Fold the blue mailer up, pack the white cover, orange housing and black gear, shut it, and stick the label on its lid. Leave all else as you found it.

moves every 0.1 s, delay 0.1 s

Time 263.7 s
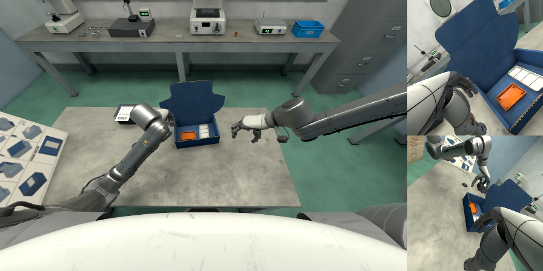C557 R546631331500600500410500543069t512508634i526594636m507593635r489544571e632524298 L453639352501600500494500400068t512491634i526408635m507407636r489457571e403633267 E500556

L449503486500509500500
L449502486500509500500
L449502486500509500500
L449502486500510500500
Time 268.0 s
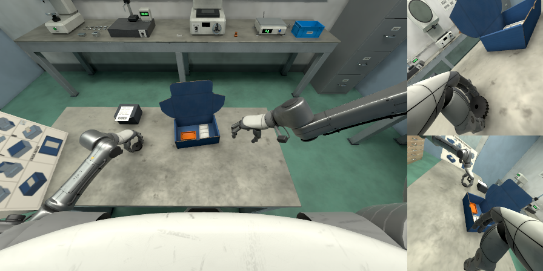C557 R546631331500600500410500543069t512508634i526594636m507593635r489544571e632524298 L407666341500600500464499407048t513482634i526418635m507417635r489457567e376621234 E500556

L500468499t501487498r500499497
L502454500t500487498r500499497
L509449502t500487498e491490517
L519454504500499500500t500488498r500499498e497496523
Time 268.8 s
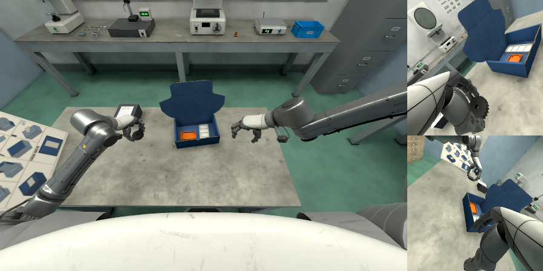C557 R546631331500600500410500543069t512508634i526594636m507593635r489544571e632524298 L421640344499600500465500406048t513483634i526419635m507418636r489455561e374618247 E500556

L552498510500499499500t500487498
L552499510t500488498
L552499510t500488498
L552499510t500488498
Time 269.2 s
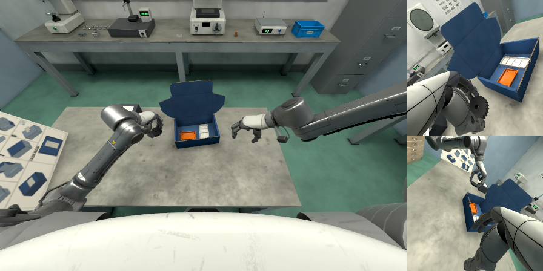C557 R546631331500600500410500543069t512508634i526594636m507593635r489544571e632524298 L443640349500600500466500406048t513482634i526419635m507418636r489454560e387625261 E500556

L551499510500499500500t500487498
L551499510t500487498
L551498510t500487498
L551498510501500499500t500487498
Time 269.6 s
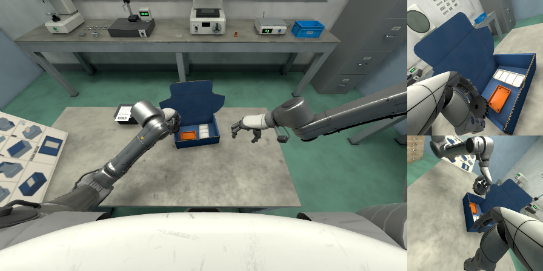C557 R546631331500600500410500543069t512508634i526594636m507593635r489544571e632524298 L465640354500600499467499405048t513483634i526419635m507418636r489454560e403629274 E500556

L551499509501499499500t500488498
L551499509t500488498
L551499510t500488498
L547499509t500487499
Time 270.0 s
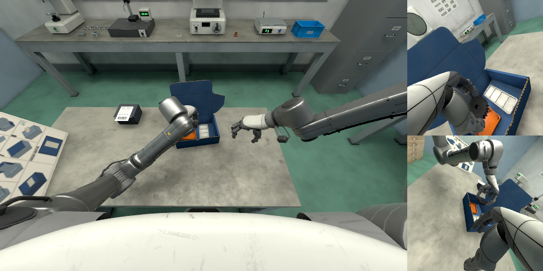C557 R546631331500600500410500543069t512508634i526594636m507593635r489544571e632524298 L488640358500600499468499405048t513483634i526419635m507418636r489454560e420630284 E500556

L529498505501499500500t500487499
Lt500487499
Lt500487498
Lt500487498
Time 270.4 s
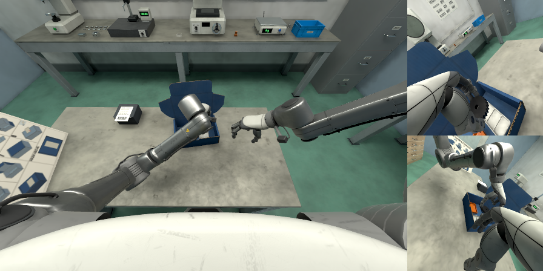C557 R546631331500600500410499543069t512508634i526594636m507593635r489544571e631524298 L501639361499600500469500405048t513483634i526419635m507418636r489454560e431629289 E500556

Lt500487498
Lt499488498
Lt499488498m501505498
L499499500t499488498
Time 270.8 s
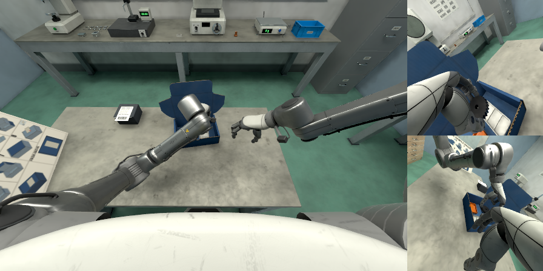C557 R546631331500600500410500543069t512508634i526594636m507593635r489544571e632524298 L501639361500600500469500405048t513482634i526419635m507418636r489454560e431629289 E500556

Lt499487498
Lt499487498m500505499
Lt499487498
Lt499488498
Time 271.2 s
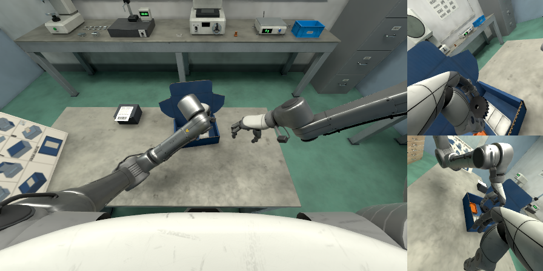C557 R546631331500600500410500543069t512508634i526594636m507593635r489544571e632524298 L501639361500600500469500405048t513483634i526419635m507418635r489454560e431629289 E500556

L498508501t499488498
L498524504t499488498
L498533505t499488498
L498530503t499488498
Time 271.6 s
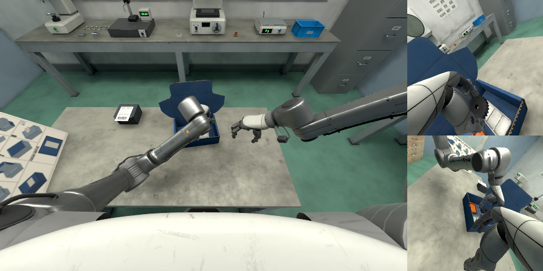C557 R546631331500600500410499543069t512508634i526594636m507593635r489544571e631524298 L501644362500600500469500405048t513482634i526419635m507418635r489454560e430630288 E500556

L498525501t499488498
L499522500t499488499
L499522500t499488499
L499522500t499488499
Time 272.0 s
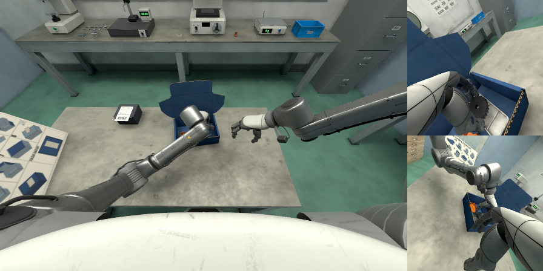C557 R546631331500600500410500543069t512508634i526594636m507593635r489544571e632524298 L501656364500600500469500405048t513482634i526419635m507418635r489454560e430632284 E500556

L499517500t499487498
Lt499487498
Lt499487498
Lt499488498
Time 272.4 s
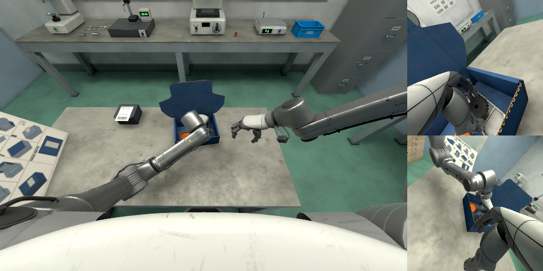C557 R546631331500600500410499543069t512508634i526594636m507593635r489544571e632524298 L501662364500600500469500405048t513483634i526419635m507418635r489454560e430634282 E500556

Lt499488498
Lt500494500i499503500m500502500
Lt500499500i500499500m500500501
Lt500501500m500499500
Li500499500
